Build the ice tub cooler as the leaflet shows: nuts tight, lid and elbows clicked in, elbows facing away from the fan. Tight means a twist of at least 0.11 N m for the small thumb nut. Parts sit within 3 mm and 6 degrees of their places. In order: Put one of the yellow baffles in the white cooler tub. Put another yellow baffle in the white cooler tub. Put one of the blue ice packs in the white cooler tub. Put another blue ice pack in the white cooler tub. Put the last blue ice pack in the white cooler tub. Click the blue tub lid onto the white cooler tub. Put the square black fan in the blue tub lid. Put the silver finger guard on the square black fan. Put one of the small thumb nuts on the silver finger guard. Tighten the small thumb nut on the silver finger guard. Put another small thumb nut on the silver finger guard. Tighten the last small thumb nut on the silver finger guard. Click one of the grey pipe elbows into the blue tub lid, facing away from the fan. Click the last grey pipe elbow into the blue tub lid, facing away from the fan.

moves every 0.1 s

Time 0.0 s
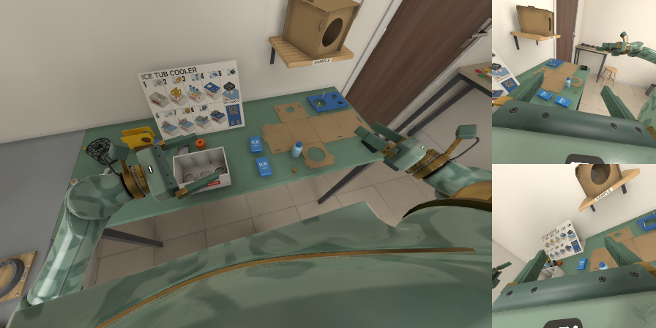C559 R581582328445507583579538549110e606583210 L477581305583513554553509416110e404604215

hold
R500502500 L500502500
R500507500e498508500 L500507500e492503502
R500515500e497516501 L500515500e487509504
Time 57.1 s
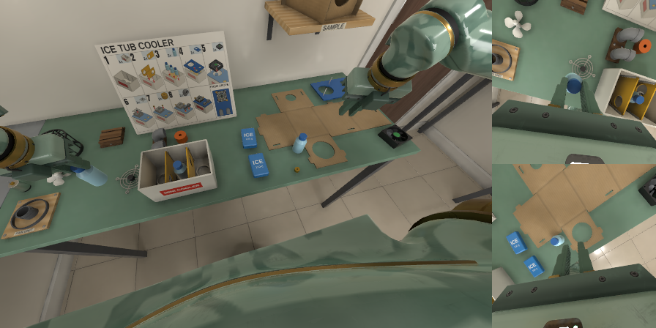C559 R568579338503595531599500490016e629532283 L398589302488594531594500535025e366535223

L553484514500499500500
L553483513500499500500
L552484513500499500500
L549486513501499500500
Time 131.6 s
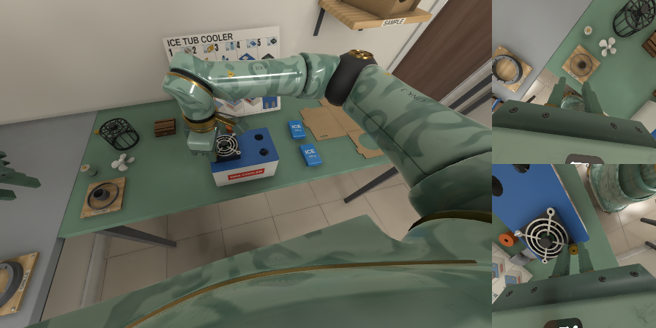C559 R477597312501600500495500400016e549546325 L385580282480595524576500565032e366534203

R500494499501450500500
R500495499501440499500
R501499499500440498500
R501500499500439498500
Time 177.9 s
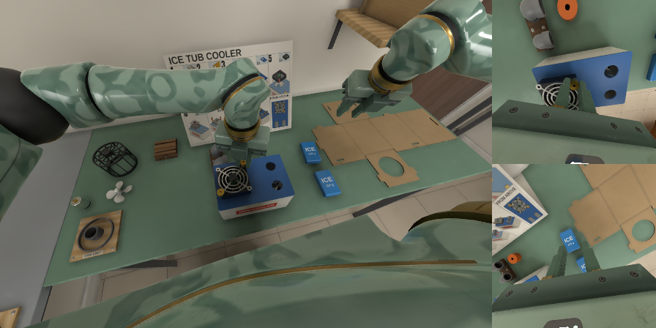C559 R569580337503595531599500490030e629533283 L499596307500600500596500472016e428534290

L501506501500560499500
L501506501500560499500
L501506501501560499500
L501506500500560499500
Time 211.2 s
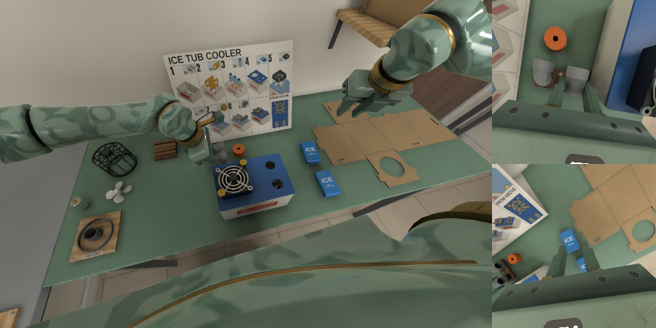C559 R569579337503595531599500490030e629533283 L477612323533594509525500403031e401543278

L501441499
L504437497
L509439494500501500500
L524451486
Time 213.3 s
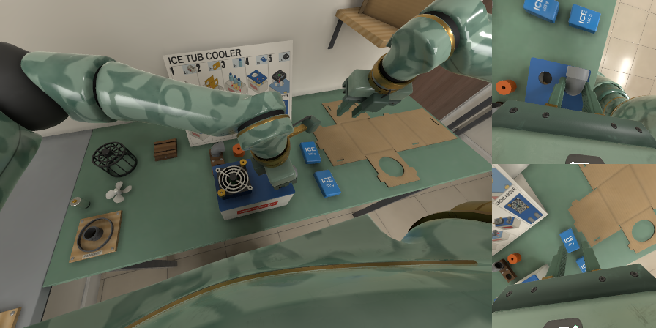C559 R569579337503595531599500490030e629533283 L524595297532594510525501403031e435529290

L500504499
L500505499
L500505500
L500505500
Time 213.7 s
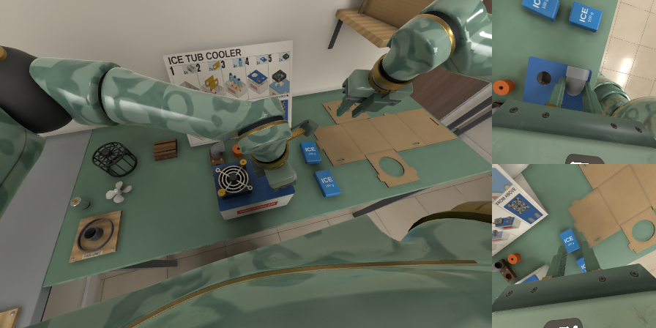C559 R569579337503595531599500490030e629533283 L524597297532594510526501403031e435530291

L500505499
L500500499
hold
L500499500
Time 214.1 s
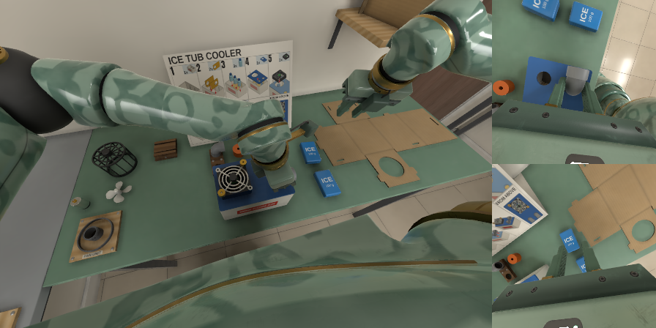C559 R569580337503595531599500490030e629533283 L524597297532594510526502403031e435531291

hold
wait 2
L500500500
L499501501
hold
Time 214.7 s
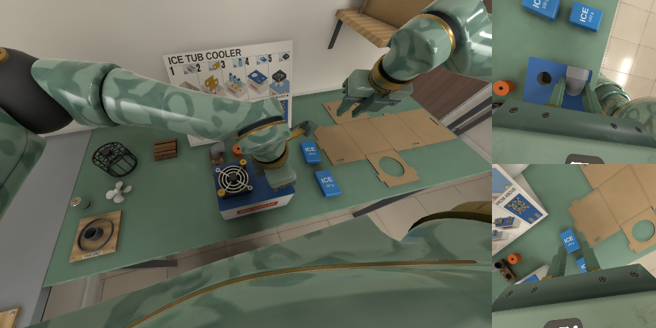C559 R569579337503595531599500490030e629533283 L524597298532594510526501403031e435531291

L499501499
L499501498
L500501497
L501501498
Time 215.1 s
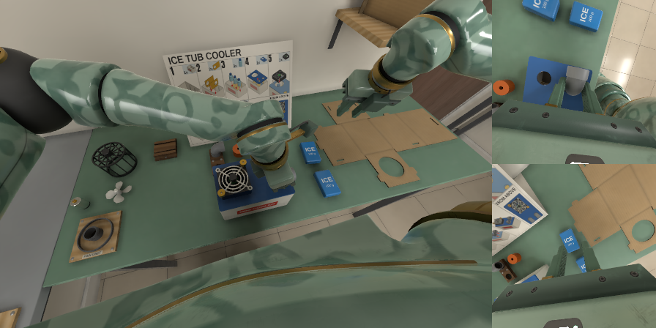C559 R569580337503595531599500490030e629533283 L524597297532594510526502403031e434530291

hold
L502501500
L502501501
L500500501
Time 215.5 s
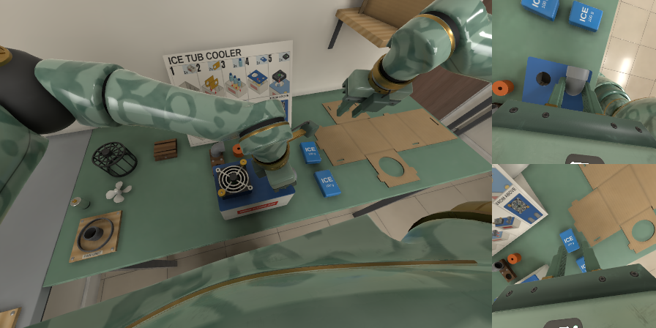C559 R569579337503595531599500490030e629533283 L524598297532594510526501403031e435531291

L499499501
L498500500
hold
L499500499
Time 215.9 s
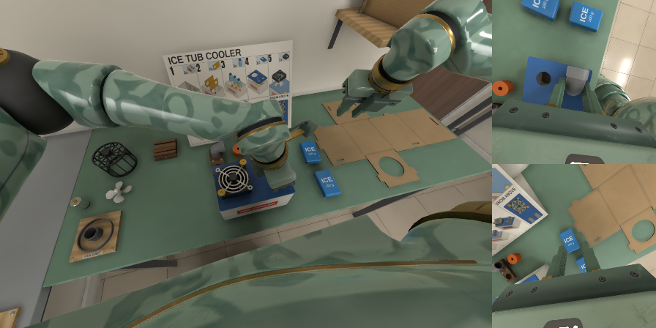C559 R569579337503595531599500490030e629533283 L524598297533594510526501403031e434531291

hold
L500500499
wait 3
L500500499
L500502499
L500503500
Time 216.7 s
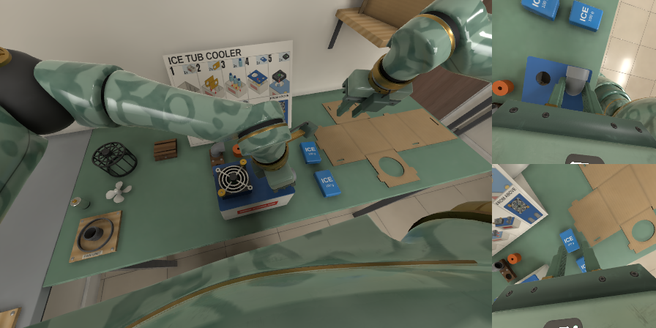C559 R569579337503595531599500490030e629533283 L524598297532594510526501403031e435531291

L500503500
hold
L500500499
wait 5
L500504499
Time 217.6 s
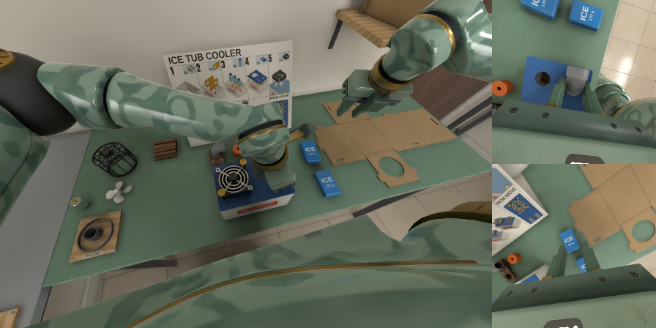C559 R569579337503595531599500490030e629533283 L524599297532594510526501403031e435531291

L500508499
L499511500
L499514500
L500515499
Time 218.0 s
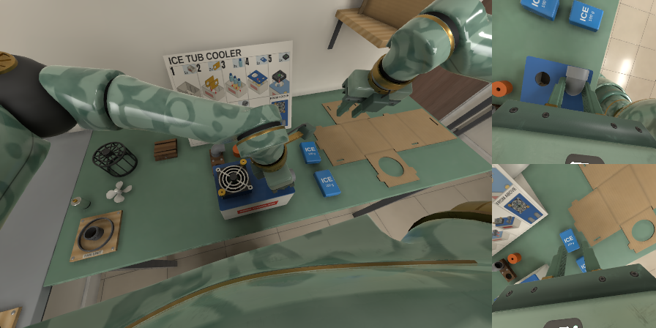C559 R569580337503595531599500490030e629533283 L524599298533594510526501403031e434532291

L500516499
hold
L499515499
L499511499
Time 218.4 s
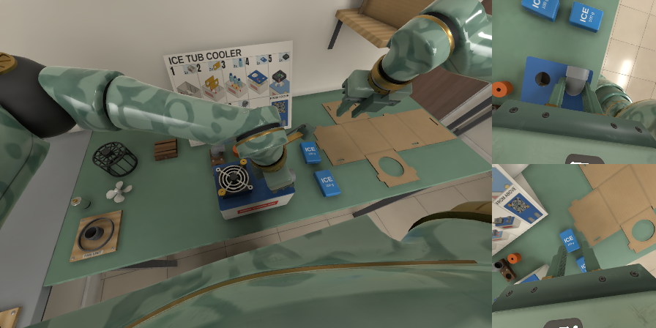C559 R569580337503595531599500490030e629533283 L524599298534593511526502403031e434532291

L499507499
L500503499
L500501499
hold
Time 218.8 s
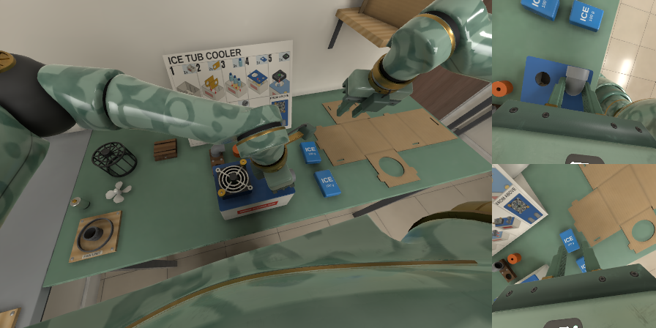C559 R569579337503595531599500490030e629533283 L524599297533594510526502403031e434532291

hold
L500500499500500501513
hold
hold
hold
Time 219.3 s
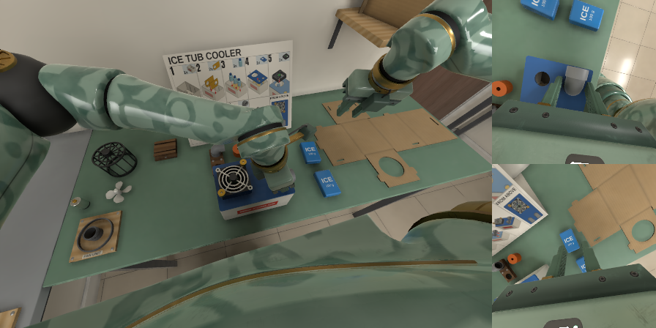C559 R569579337503595531599500490030e629533283 L524599297532594510526502403044e435532291

hold
hold
L500483500
L498466501
L489454508
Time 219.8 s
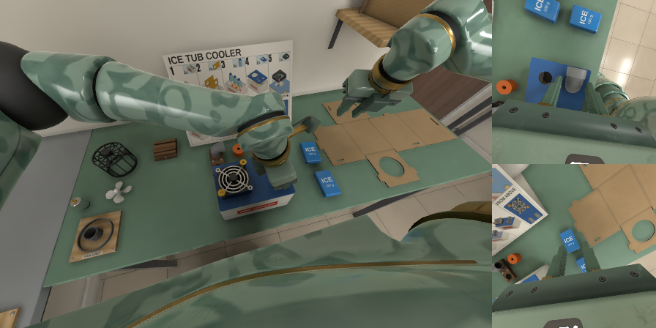C559 R569579337503595531599500490030e629533282 L524592297532594510526502403044e434527290

L479453517
L466465528499500499500
L456483536
L450495540
